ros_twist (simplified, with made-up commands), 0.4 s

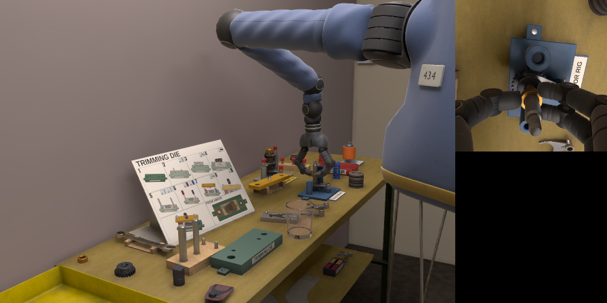R -145 -881 71, -4 4 -100, -58 81 5, 17, tips 0 -22 158, 15 17 160, -15 18 160. Base. Camera 872 623 573, -39 -90 -22, -92 40 -3

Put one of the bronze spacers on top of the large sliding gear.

twist: {linear: {x: 0.000, y: -0.001, z: -0.024}, angular: {x: 0.00, y: 0.00, z: 0.00}}
gripper: {position: 0.002}
thumb: {thumb_x: 0.000, thumb_y: 0.000, thumb_z: 0.000}
index: {index_x: 0.000, index_y: 0.000, index_z: 0.000}
middle: {middle_x: 0.000, middle_y: 0.000, middle_z: 0.000}
cmd_vel: {linear: {x: 0.000, y: 0.000}, angular: {z: 0.000}}
